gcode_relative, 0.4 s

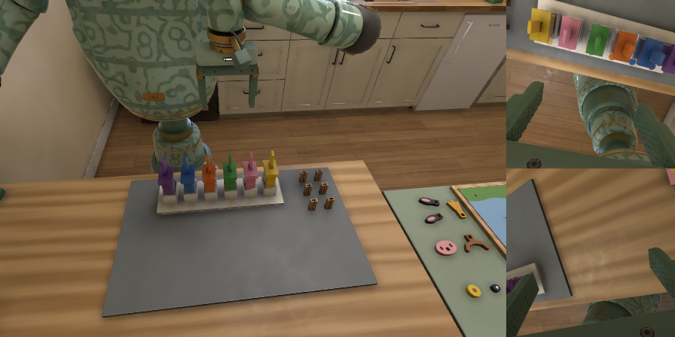R 427 -278 246, 30 37 -88, 0 -92 -39, 110. L 317 218 281, 0 0 -100, 12 -99 0, 90. Base. Camera 850 251 626, -69 4 -72, 1 100 4

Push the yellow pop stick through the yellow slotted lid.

M2
